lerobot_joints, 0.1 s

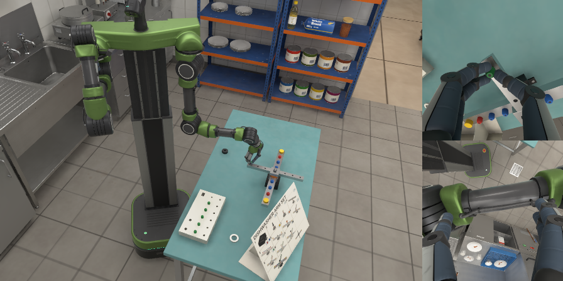R joints -4 81 128 -3 111 2, 253 -201 1659, 0 0 -100, 100 0 0, 126, tips 0 -75 146, 12 74 147, -12 74 147. L joints 63 -6 104 -25 -75 -132, 221 572 989, 4 -11 -99, -35 93 -12, 3, tips 0 10 144, 12 -10 146, -12 -10 146. Torso joints 844. Base. Camera 1565 55 2451, -72 14 -68, 16 99 3
{"right_j1.pos": -4.3, "right_j2.pos": 81.1, "right_j3.pos": 128.4, "right_j4.pos": -2.9, "right_j5.pos": 110.6, "right_j6.pos": 2.3, "right_grip.pos": 100, "right_thumb_x.pos": 0.0, "right_thumb_y.pos": -74.9, "right_thumb_z.pos": 145.6, "right_index_x.pos": 11.5, "right_index_y.pos": 73.6, "right_index_z.pos": 146.7, "right_middle_x.pos": -11.5, "right_middle_y.pos": 73.6, "right_middle_z.pos": 146.7, "left_j1.pos": 63.4, "left_j2.pos": -5.6, "left_j3.pos": 103.7, "left_j4.pos": -24.6, "left_j5.pos": -75.4, "left_j6.pos": -131.6, "left_grip.pos": 2, "left_thumb_x.pos": 0.0, "left_thumb_y.pos": 10.1, "left_thumb_z.pos": 143.8, "left_index_x.pos": 11.5, "left_index_y.pos": -10.4, "left_index_z.pos": 145.8, "left_middle_x.pos": -11.5, "left_middle_y.pos": -9.7, "left_middle_z.pos": 146.2, "t1.pos": 844.1, "forward.pos": 0.0, "left.pos": 0.0, "turn_left.pos": 0.0}

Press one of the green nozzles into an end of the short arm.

{"right_j1.pos": -4.3, "right_j2.pos": 81.1, "right_j3.pos": 128.4, "right_j4.pos": -2.9, "right_j5.pos": 110.6, "right_j6.pos": 2.3, "right_grip.pos": 100, "right_thumb_x.pos": 0.0, "right_thumb_y.pos": -74.8, "right_thumb_z.pos": 145.6, "right_index_x.pos": 11.5, "right_index_y.pos": 73.6, "right_index_z.pos": 146.8, "right_middle_x.pos": -11.5, "right_middle_y.pos": 73.6, "right_middle_z.pos": 146.8, "left_j1.pos": 63.3, "left_j2.pos": -7.3, "left_j3.pos": 104.0, "left_j4.pos": -25.1, "left_j5.pos": -71.9, "left_j6.pos": -129.8, "left_grip.pos": 0, "left_thumb_x.pos": 0.0, "left_thumb_y.pos": -4.0, "left_thumb_z.pos": 136.8, "left_index_x.pos": 11.5, "left_index_y.pos": 2.6, "left_index_z.pos": 139.7, "left_middle_x.pos": -11.5, "left_middle_y.pos": 4.6, "left_middle_z.pos": 140.0, "t1.pos": 844.1, "forward.pos": 0.1, "left.pos": 0.0, "turn_left.pos": 0.0}
